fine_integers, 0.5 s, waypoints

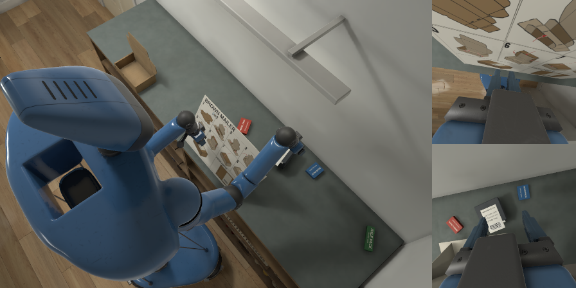R 656 -187 251, 44 1 -90, 1 -100 0, 77. L 382 131 141, 20 -9 -98, 3 -99 10, 18. Base. Camera 9 -513 1574, 26 37 -89, 79 -61 -2
65630,-18729,25078,-30570,-83,-7029,7680,38187,13055,14144,30307,642,2987,1788,0,0,0

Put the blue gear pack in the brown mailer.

65623,-18591,25103,-30586,-86,-7034,7680,38179,13186,14114,30290,643,2986,1787,274,-3886,-6
